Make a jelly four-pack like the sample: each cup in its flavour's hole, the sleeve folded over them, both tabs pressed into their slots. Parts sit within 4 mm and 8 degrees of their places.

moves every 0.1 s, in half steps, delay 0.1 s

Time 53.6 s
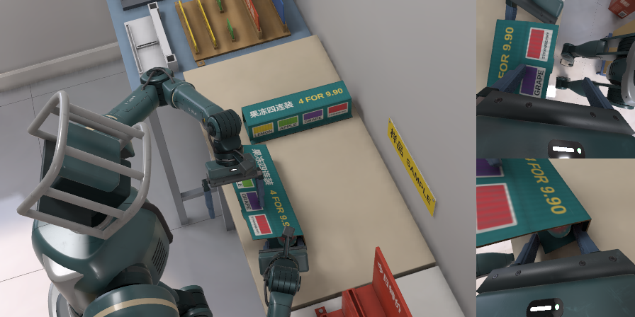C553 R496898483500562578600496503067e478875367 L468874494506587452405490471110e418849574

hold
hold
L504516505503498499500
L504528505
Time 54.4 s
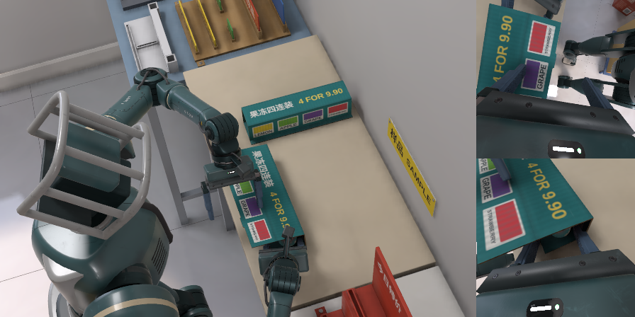C553 R497898483500563578600496503072e478875367 L468879494507588453405492470110e416851574

R502460468498498503500 L504514505
R505438451499492502468 L504508505
R514438459498482503500
R519442481498472506500
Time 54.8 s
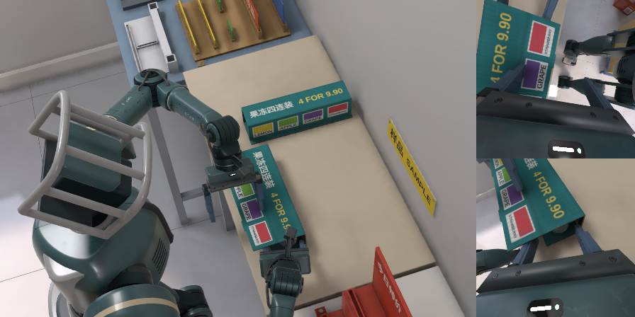C553 R498887474494564577600498509061e481868362 L469880495507588453405492470110e416851574

R522446502498468506500
R516450520498470506500
R498480547500480504500
R485506564
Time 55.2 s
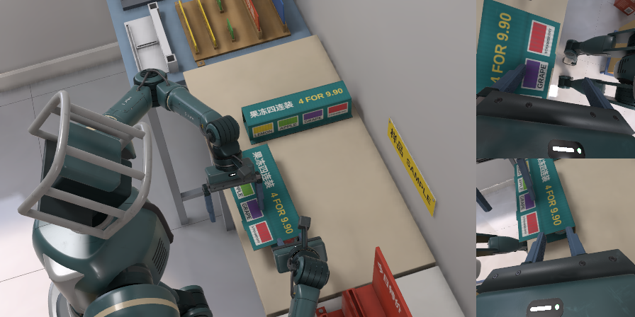C553 R500878479477564573596503528040e488864370 L469881495507588453405492470110e416851574

R486524548500498500500
R494528520 L505502503
R500522504 L505490503
L510480507
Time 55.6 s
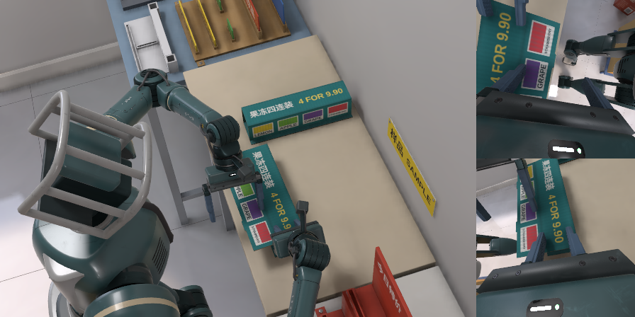C553 R499881485476564573596502530040e489866376 L469881495507588453405492470110e416851574

L538482515506500499500
L566492524510500495500
L580500528513500494500
L580504528513500494500
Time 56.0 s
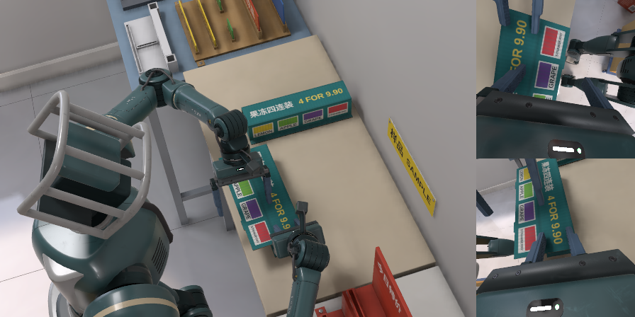C553 R499881485476563574596501529040e489866376 L478877498509590457405495470110e423850572

L562506521512500496500
L541506514509500497500
L519502508
L507500504
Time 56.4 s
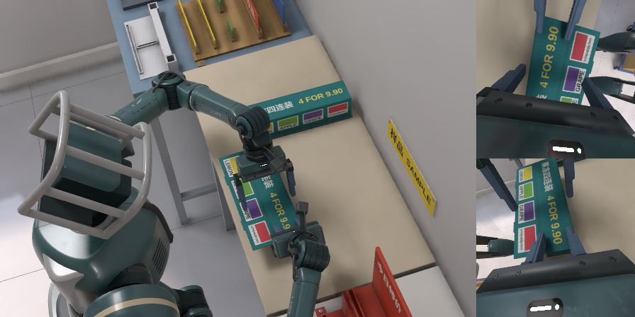C553 R499881485476563574596501529040e489867376 L489878502511593464405500470110e429849569

hold
hold
L497514498
L492528497500498500500
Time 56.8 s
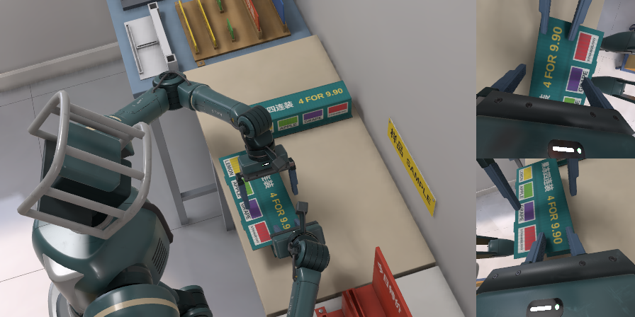C553 R499881485476563574596501529040e489867376 L489880502511593465405500469110e429850569

L492538497
L497540501500498500497
L500540500500500500500
L502542501500500500493
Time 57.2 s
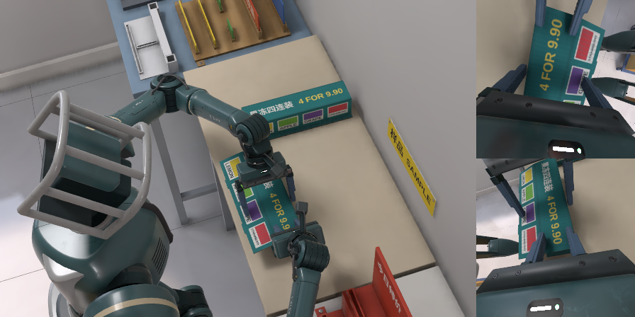C553 R498881485476563574596501529040e489867376 L488886502512593464405500469105e426852569

L502542501
R501512498 L497544501502500501491
R501508498 L500540500
R501502498 L497536501501502503494
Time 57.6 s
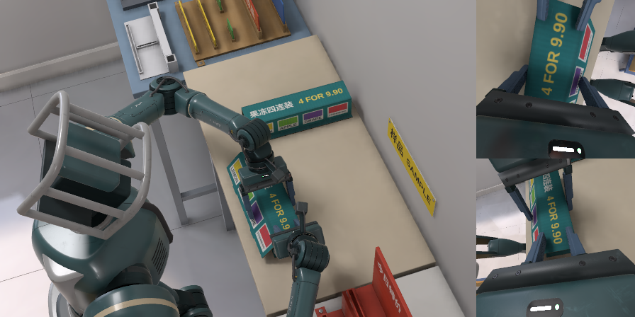C553 R498881485476563574596501529040e489866376 L489891502513592464405502468096e425854569

R503496499 L500524500
R501490498 L497512501501500506494
R500486500 L500502500
R500486500 L504496500501500503490
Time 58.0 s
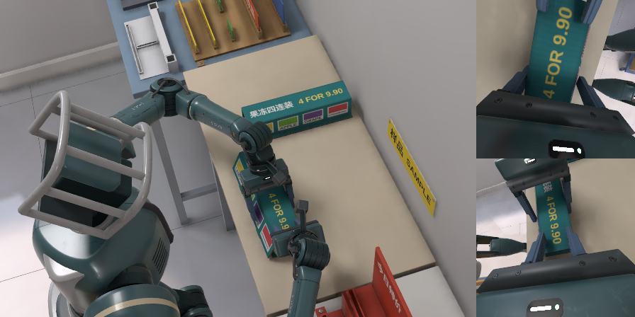C553 R499879485476564573596503529040e490866376 L490892502512593465405500468085e426855569

R500490500 L511494502500500500490
L514496504500500500490
L509498504500500500490
L506500502500500500490
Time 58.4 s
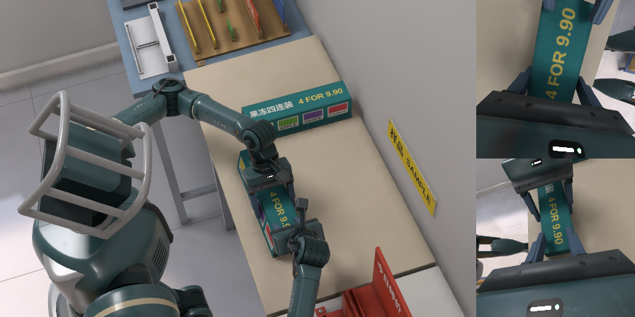C553 R499878485476564573596503529040e490865376 L492891503511593464405500468072e427854568

L500502500501500498491
hold
L500502500500500500500
L500502500500500500504
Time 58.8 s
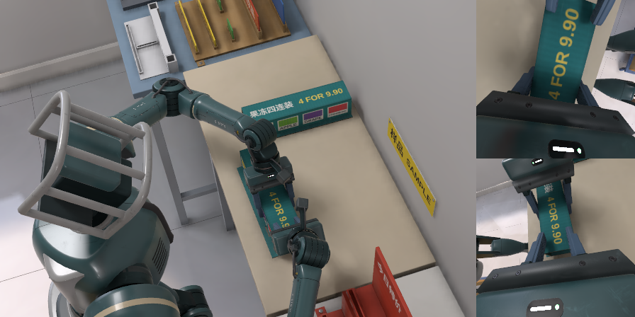C553 R499878485476564573596503529040e490865376 L492891503512593465405500468070e427854568

hold
hold
L500502500500500500510
L500502500500500500507
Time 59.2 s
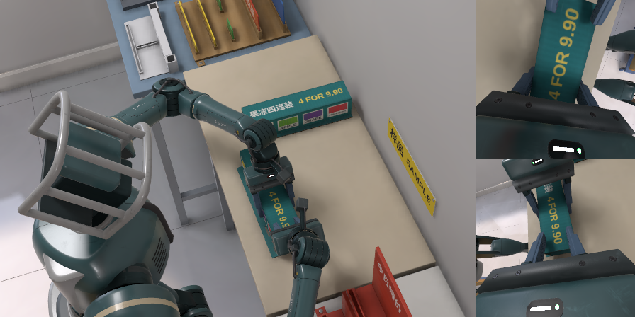C553 R499878485476564573596503529040e490865376 L492891503512593464405500468080e427854568

hold
hold
R500504500 L500504500
R500510500 L498510499
R500516500 L497516498
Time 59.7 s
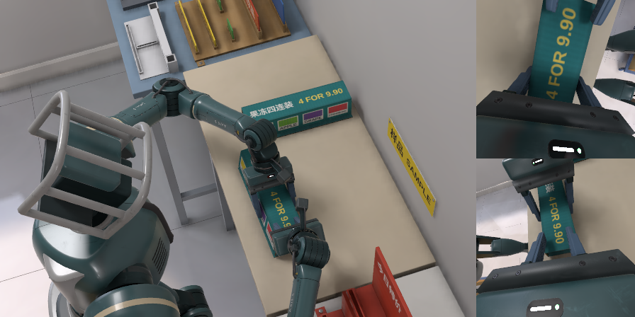C553 R499879485476564573596503529040e490865376 L492891503512593464405500468078e427855568

R500516500 L497518498
R502512501 L496522500
R502508501 L497522501
R500510500499500497500 L500522500500500500490
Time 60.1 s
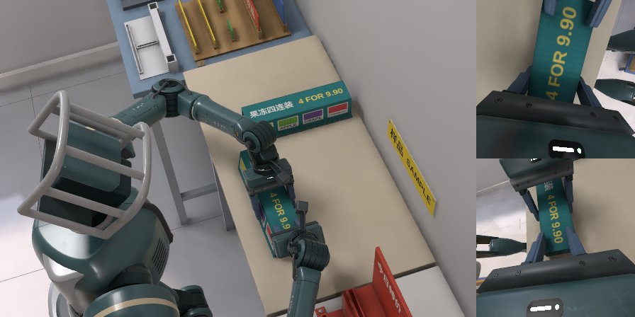C553 R499881485476564573596502529040e489866376 L491893503512593464405500468079e426855568

R500512500 L500522500502500501490
L502520501502500501490
L502520501503500499490
L500520500503500499490
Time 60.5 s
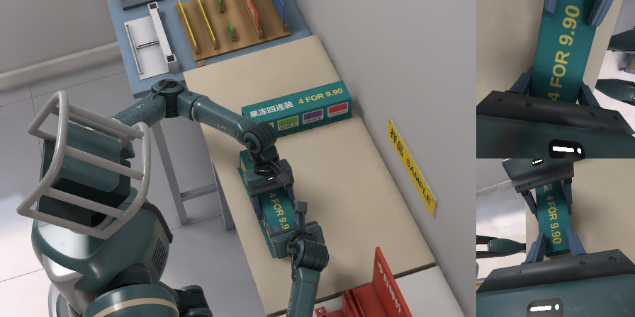C553 R498881485477564574596501529040e489866375 L492893503512593464405500469073e427855568

hold
L497520501
hold
hold
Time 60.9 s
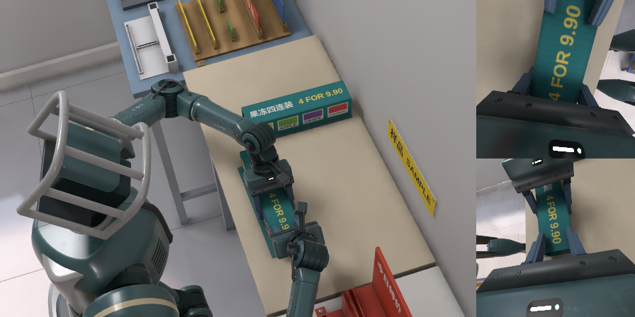C553 R498881485477564574596501529040e489866375 L492894503513593465405502469070e426855568

R500516500499500497500 L500518500500500504510
R500518500499500494500 L500518500500500504509
R501522498499500494500 L500514500
R499526497 L502494501500500500511
R499528497 L502486501
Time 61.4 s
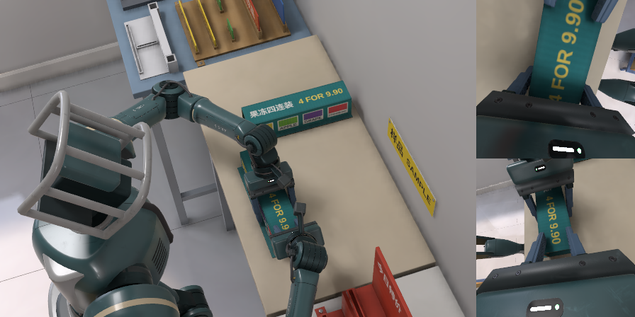C553 R499881485479562575596498529040e488867374 L492895503512593465405500469079e426856568

L502486501
hold
hold
hold
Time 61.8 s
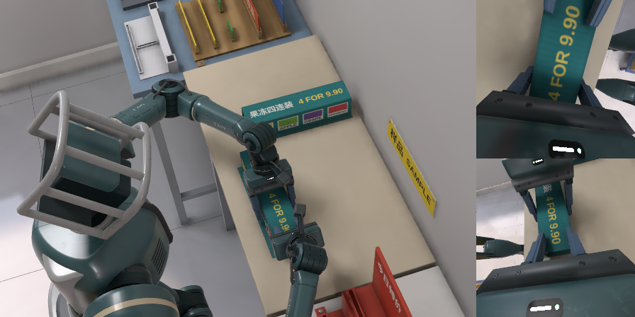C553 R499881485479562576596498529040e488867374 L492893503512593465405500469082e427855568

hold
hold
hold
R498512499 L502480501500500500519
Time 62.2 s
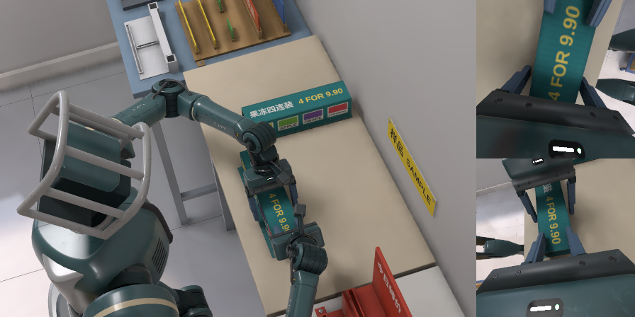C553 R499881485479562576596498529040e488867374 L492893503512593465405500469091e427855568

R499494494492500497540 L502456501
R506462480495500497540 L502424501
R512428463499500497540 L500404504496500500500
R515414448498500499540 L496404514484500495500
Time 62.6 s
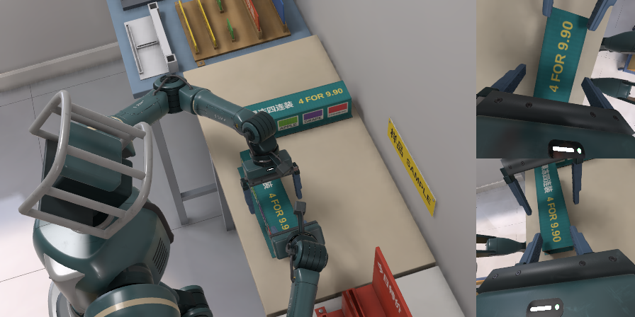C553 R500874481479564574596498529063e490863372 L492879503512592464405500469110e429850569

R515416443498500499540 L491420528470500490500
R513434454500498500538 L488434537464500489500
R510454466 L488442537464500489500
R506478483 L491456528472500491500
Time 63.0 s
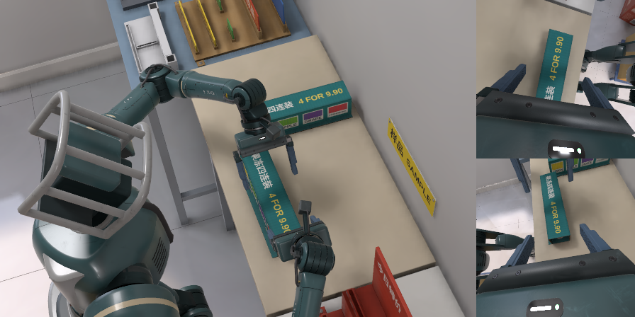C553 R503858470479564574596497529103e491856366 L489862511520579442405500469110e418847575

R502494494 L494470520480500494500
L498486511
hold
L500502500500500500500
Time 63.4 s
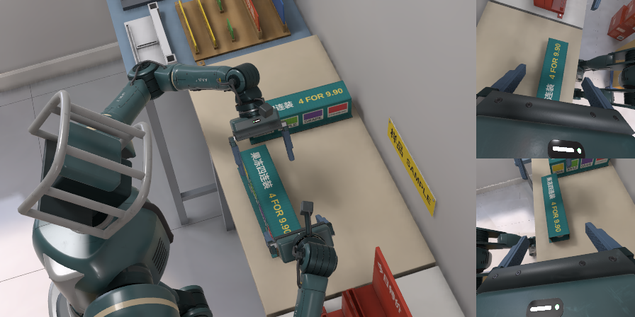C553 R503858470479564574596498530110e491855365 L489859513521575437405500469110e414847576

hold
L500500500
hold
hold
L499500497
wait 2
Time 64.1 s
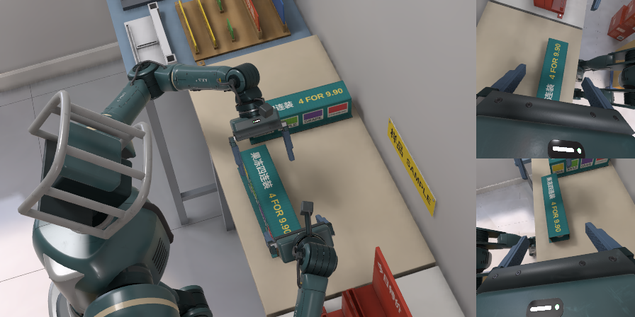C553 R503858470479564574596498530110e491855365 L488859512521575437405500469110e414847576

hold
hold
hold
hold
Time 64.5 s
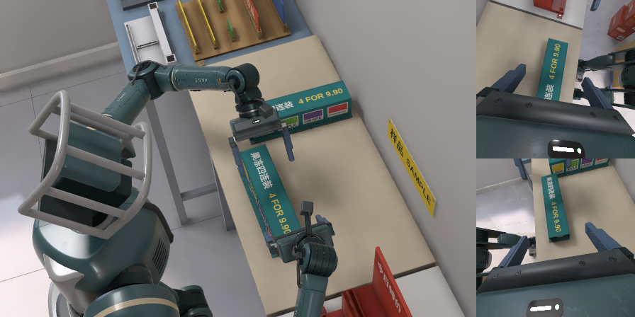C553 R503858470479564574596498530110e491855365 L488859512521575437405500469110e414847576

hold
hold
hold
hold
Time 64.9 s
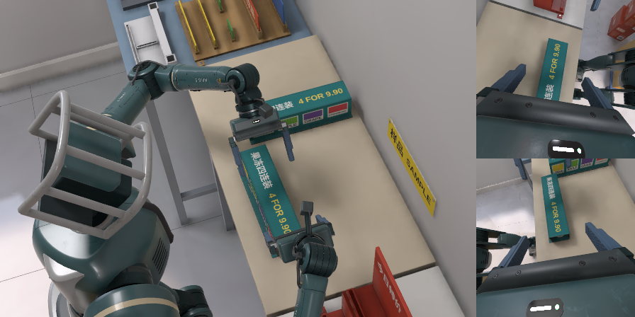C553 R503858470479564574596498530110e491855365 L488859512521575437405500469110e414847576

done
